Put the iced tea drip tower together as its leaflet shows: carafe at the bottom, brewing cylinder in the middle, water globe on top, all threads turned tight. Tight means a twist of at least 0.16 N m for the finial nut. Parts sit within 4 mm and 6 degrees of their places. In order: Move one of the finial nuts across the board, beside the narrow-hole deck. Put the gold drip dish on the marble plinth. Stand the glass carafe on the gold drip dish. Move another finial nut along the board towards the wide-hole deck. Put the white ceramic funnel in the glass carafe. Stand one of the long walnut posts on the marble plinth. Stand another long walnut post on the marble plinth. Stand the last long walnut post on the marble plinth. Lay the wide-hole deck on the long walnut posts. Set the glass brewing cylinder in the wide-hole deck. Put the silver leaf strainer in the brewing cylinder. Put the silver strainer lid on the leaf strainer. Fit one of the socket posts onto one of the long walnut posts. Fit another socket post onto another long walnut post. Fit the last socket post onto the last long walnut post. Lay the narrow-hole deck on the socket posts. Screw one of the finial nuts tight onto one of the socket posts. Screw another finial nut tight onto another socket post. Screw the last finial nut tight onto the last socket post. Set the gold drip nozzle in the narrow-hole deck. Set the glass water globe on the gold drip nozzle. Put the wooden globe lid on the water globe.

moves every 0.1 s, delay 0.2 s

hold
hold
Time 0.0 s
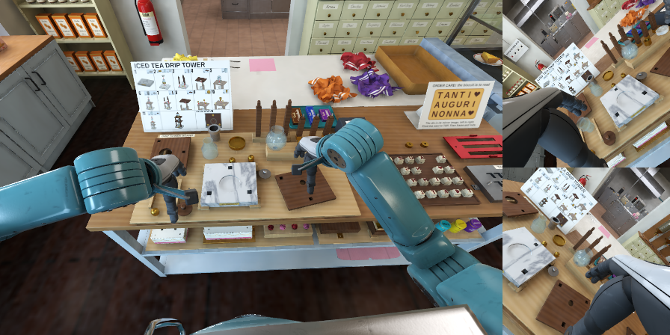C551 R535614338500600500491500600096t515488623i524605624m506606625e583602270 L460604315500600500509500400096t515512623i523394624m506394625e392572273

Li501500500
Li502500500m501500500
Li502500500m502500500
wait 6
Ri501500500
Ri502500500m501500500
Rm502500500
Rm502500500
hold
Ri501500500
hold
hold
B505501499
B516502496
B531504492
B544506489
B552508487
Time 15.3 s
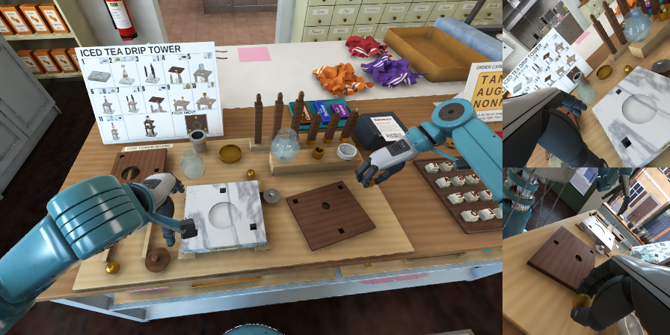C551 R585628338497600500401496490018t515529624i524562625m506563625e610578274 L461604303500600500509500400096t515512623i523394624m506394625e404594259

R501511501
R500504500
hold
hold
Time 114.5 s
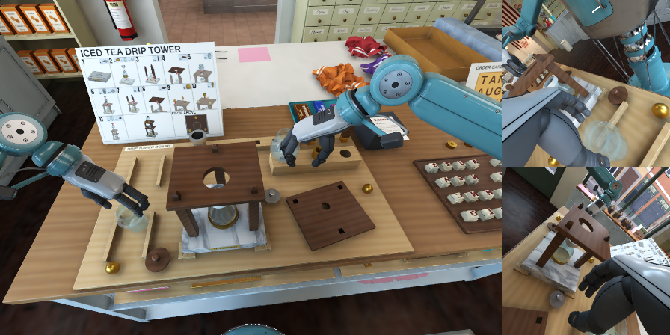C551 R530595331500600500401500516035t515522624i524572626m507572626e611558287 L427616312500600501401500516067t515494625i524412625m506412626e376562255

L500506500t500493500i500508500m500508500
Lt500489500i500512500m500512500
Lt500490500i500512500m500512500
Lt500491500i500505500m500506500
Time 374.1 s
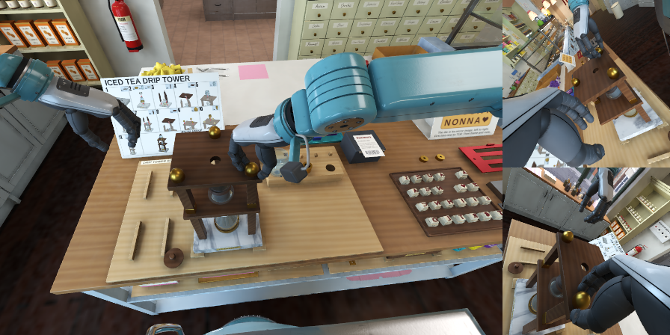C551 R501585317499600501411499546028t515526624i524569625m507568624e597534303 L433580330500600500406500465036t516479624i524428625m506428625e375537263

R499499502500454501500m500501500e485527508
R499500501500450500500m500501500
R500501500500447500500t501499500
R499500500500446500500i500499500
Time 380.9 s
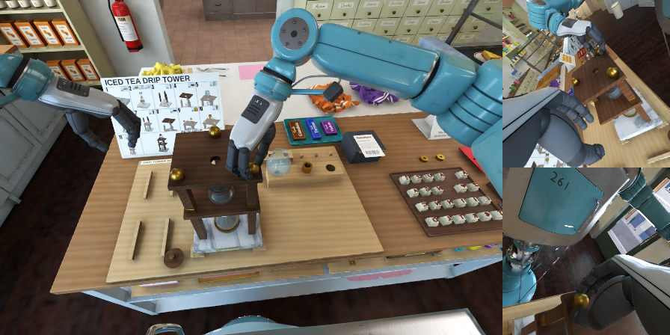C551 R501584317498600498430498428022t515528624i524565625m506565625e580544309 L433580330500600500406500465036t516479624i524428625m506428625e375537263

Ri498489497m500490497
hold
Rt502518494
hold
R500499500500502500500
R500499500500510500500
R500499500500519500500
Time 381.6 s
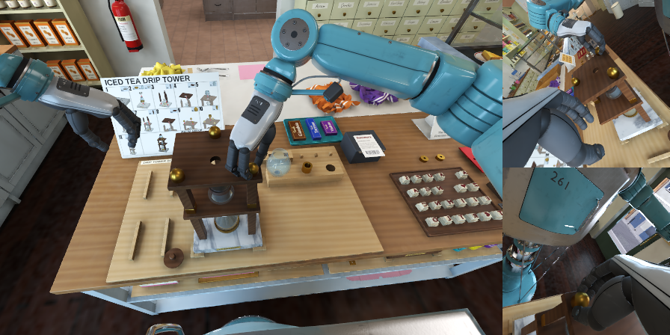C551 R501584317498600498430498429018t515531623i524565625m506564625e580544309 L433580330500600500406500465036t516479624i524428625m506428625e375537263

R500499499500524500500
R501500499500524500500
R500500499500524501500e519493493
R500499500500524501500
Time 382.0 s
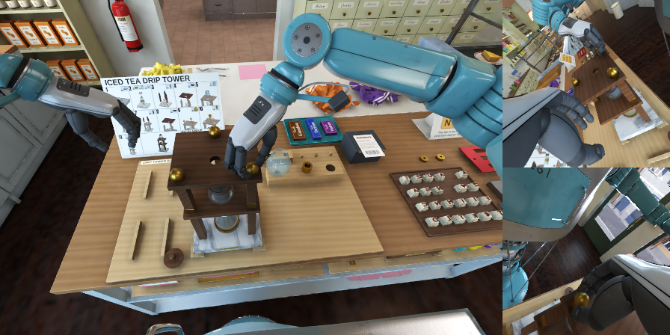C551 R501584317498600499411498454018t514531623i524565625m506564625e588544307 L433580330500600500406500465036t516479624i524428625m506428625e375537263

R500499500500524500500
R500499499500525500500
R500499499500525500500
R500499499500524501500
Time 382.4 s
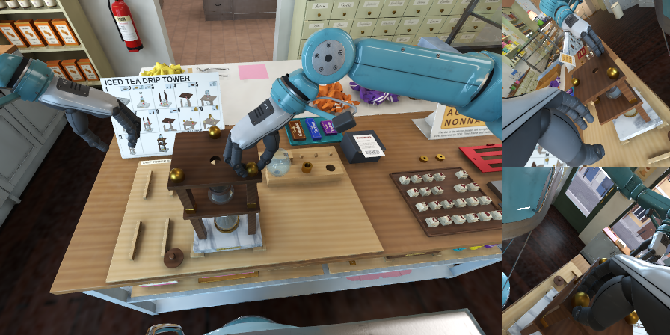C551 R501584317498600500401498484018t514531623i524564625m506564625e594540304 L433580330500600500406500465036t516479624i524428625m506428625e375537263

R500499500500524500500
R500499500500525500500
R500499500500525500500
R500499499500524500500
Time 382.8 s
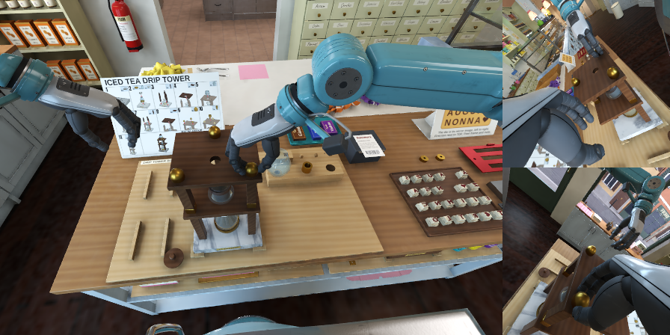C551 R501584317498600501402498520018t514531623i524564625m506564625e597537302 L433580330500600500406500465036t516479624i524428625m506428625e375537263

R499499499500524500500
R499499500500525501500e492495504
R499499500500525501500
R500499499500525500500
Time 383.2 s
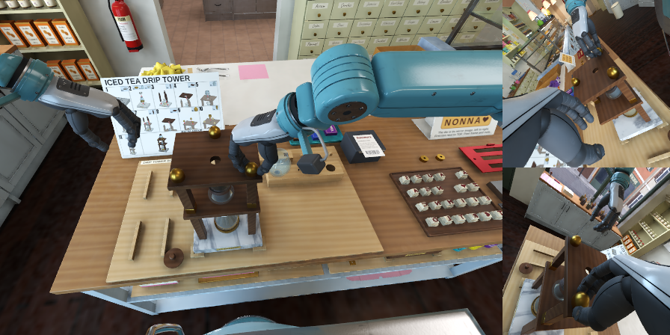C551 R501584317498600502418497557018t513531623i524564625m506564625e595536303 L433580330500600500406500465036t516479624i524428625m506428625e375537263

R500499500500525500500
R500499500500525500500
R499499500500524500500
R499499500500524500500
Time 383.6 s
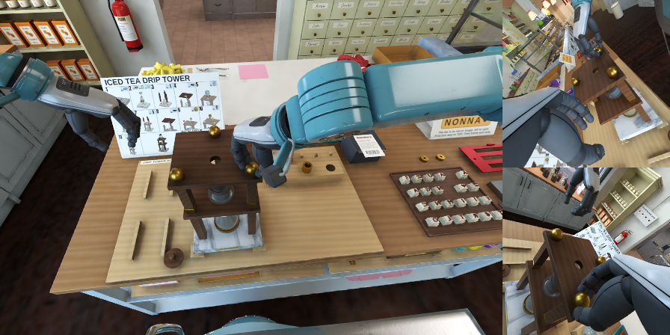C551 R501584317498600502444497583018t511531623i524564625m506564625e589535306 L433580330500600500406500465036t516479624i524428625m506428625e375537263

R500499500500525500500t507518494e473494507
R500499500500524500500
R499499500500518499500t509518495m499491496
R500499500500512499500
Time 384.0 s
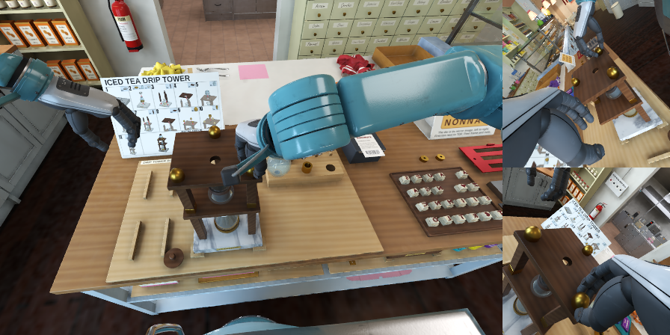C551 R501584317499600503472497596018t510531623i524564625m506564625e579535310 L433580330500600500406500465036t516479624i524428625m506428625e375537263

R500499500500509500500
R500500500500498500500t509519494
hold
hold
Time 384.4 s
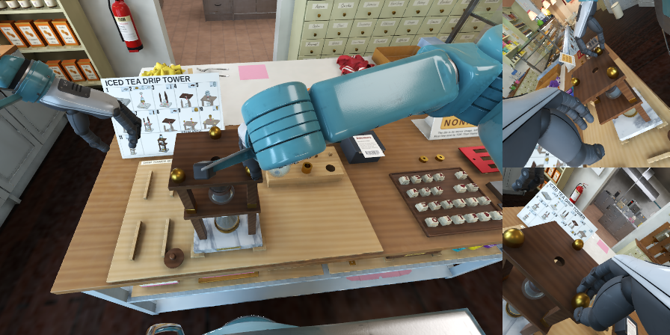C551 R501584317500600502488498599018t511531623i524563625m505564625e575535310 L433580330500600500406500465036t516479624i524428625m506428625e375537263

hold
hold
Rt505514496i499494498m500494497
Rt501504499i500498499m500498499
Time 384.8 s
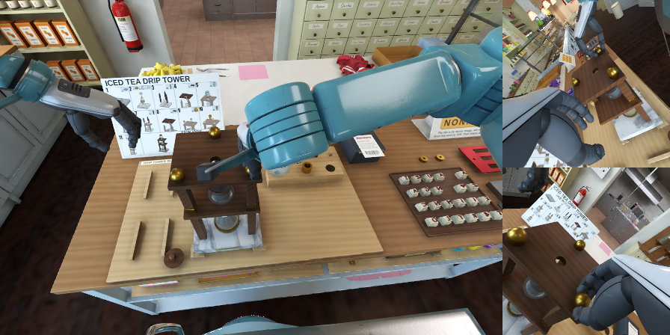C551 R501585317500600503483497599018t513531624i524563625m505564625e576535310 L433580330500600500406500465036t516479624i524428625m506428625e375537263

Rt500499500i500501500m500501500
Rt500499500i500502500m500501500
Rt500499500i499502500m500502500
Rt501498500i500502500m500502500
R500500500t501494500i500506500m500506500
Rt502494500
Rt502496500m501504500
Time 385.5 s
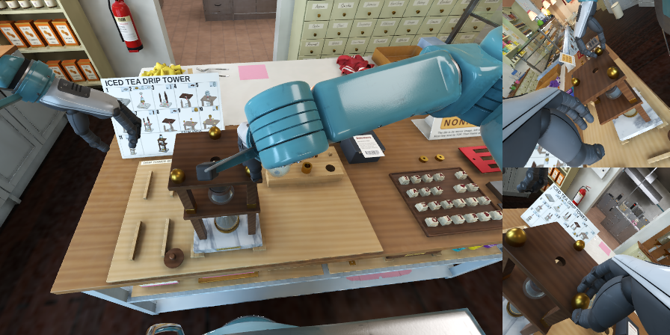C551 R501584317500600503483497599027t513526624i524568625m505568625e576535310 L433580330500600500406500465036t516479624i524428625m506428625e375537263

hold
hold
hold
R500500500500496500500
R501500500500476500500t501501500i499500500
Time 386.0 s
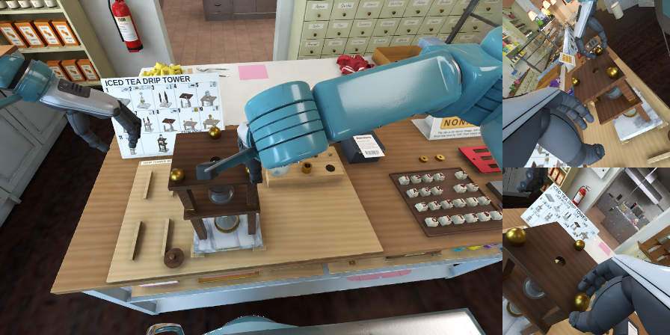C551 R501584317500600503483498599034t515522624i524572625m506572625e576535310 L433580330500600500406500465036t516479624i524428625m506428625e375537263

R501499500499454500500t501507499i499497500m500497499
R503498500499447501500t500501500i499500500m500499500e550500481
R502499500500448501500t501507499i500497500m500497500e538495483
R500499501500451501500t500497501i500501501m500501501
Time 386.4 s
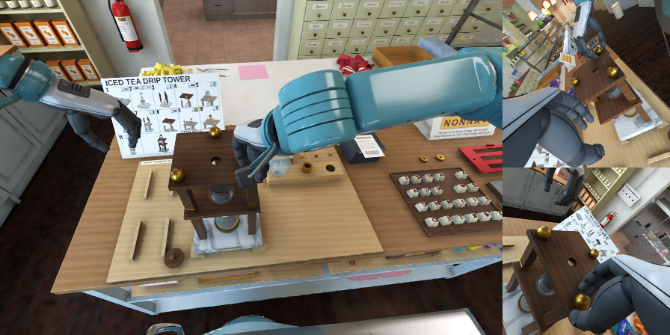C551 R501584317499600501435499576029t515526623i523570625m506570624e591536306 L433580330500600500406500465036t516479624i524428625m506428625e375537263

R499499502500455501500t500503500i500498500m500499500
R500499502500457501500t500496501i500501500m500501500
R500500501499457501500
R499500501499456501500e484524508
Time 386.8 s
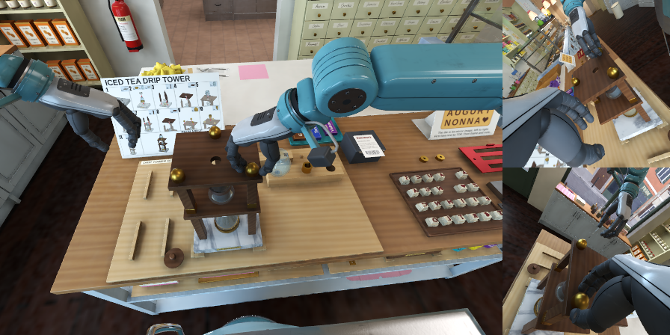C551 R501584317499600501402499518028t515526624i523569625m506570625e597535302 L433580330500600500406500465036t516479624i524428625m506428625e375537263

R499500501500454501500
R500501501500449500500
R500500501500449500500
R499500500500467500500
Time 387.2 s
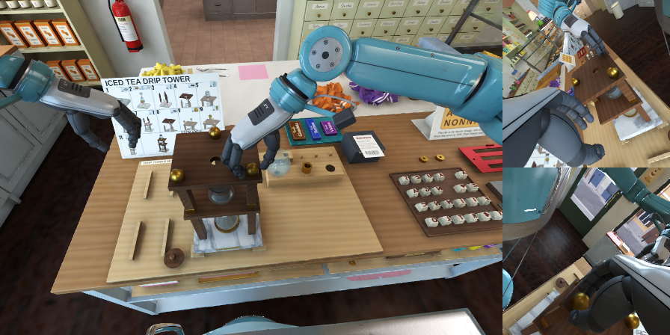C551 R501584318498600499412498452032t515524624i523571625m506571625e587544307 L433580330500600500406500465036t516479624i524428625m506428625e375537263

R499500500501488500500t500504500i500497500m500497500
Rt500509500i500492500m500492500
R501500500t500506500i500493500m500494500
Rt500509498i500496499m500496499
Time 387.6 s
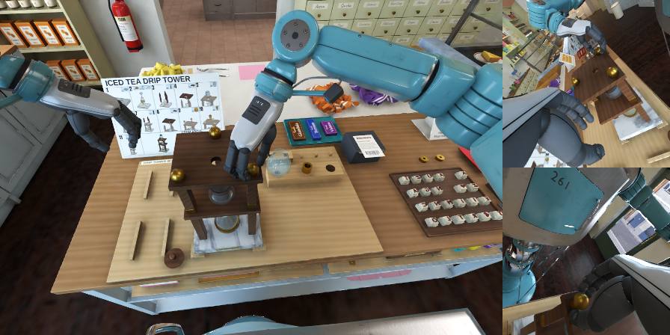C551 R501584318498600498430497428025t516527624i523567625m506567625e580545309 L433580330500600500406500465036t516479624i524428625m506428625e375537263

Rt502519493i499493497m500493496
Rt503530487i498487495m499488494
Rt503529488m499487495
Ri498485495m499486494
hold
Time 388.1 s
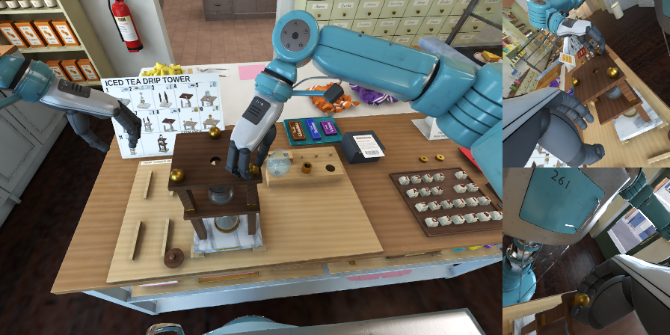C551 R501584318498600499430498429018t516532624i524565625m506565624e580545309 L433580330500600500406500465036t516479624i524428625m506428625e375537263

Rt503528488
hold
R500499500500502500500
R500499500500508500500
R500499499500515500500
R500499499500518500500
R500500499500518500500
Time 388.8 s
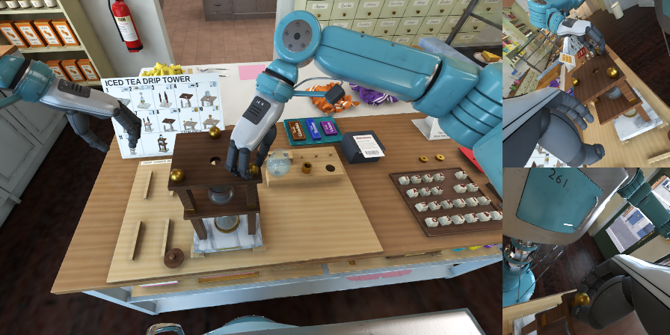C551 R501584318498600499425498434018t515532624i524565625m505564624e583545308 L433580330500600500406500465036t516479624i524428625m506428625e375537263

R500500500500518500500
R500499500500519500500
R500499500500519500500t509528488
R500499500500518501500e512494495
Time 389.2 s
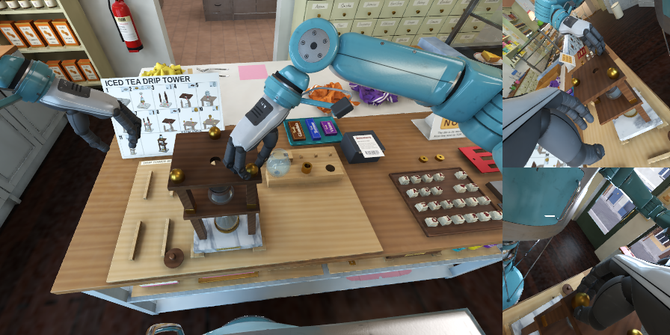C551 R501584317498600499410498457017t510532623i525564625m505565624e589544306 L433580330500600500406500465036t516479624i524428625m506428625e375537263

R499499500500518501500
R500499500500517500500t512528488
R500499500500511500500
hold
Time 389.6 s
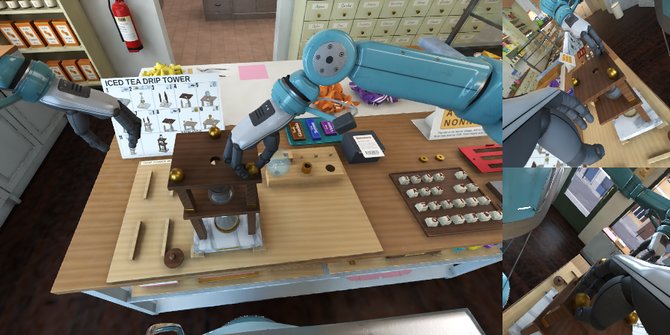C551 R501584317497600500402497482017t509532623i525563624m505565624e594542304 L433580330500600500406500465036t516479624i524428625m506428625e375537263

hold
Rt511526490
Rt505513496i498494498m500492497
Rt499500500i500501500m500500501
Rt499499500m500501500
Rt500499500i500502500m500502500
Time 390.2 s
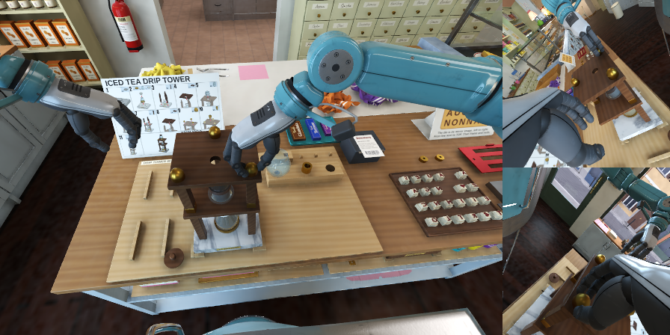C551 R501584317497600500401497488018t512531624i525563624m505566625e595542304 L433580330500600500406500465036t516479624i524428625m506428625e375537263

Rt500499499i500502500m500502499
Rt500498500i500503500m500503500
Rt502492500i500507500m500505500
Ri499505500m501503500
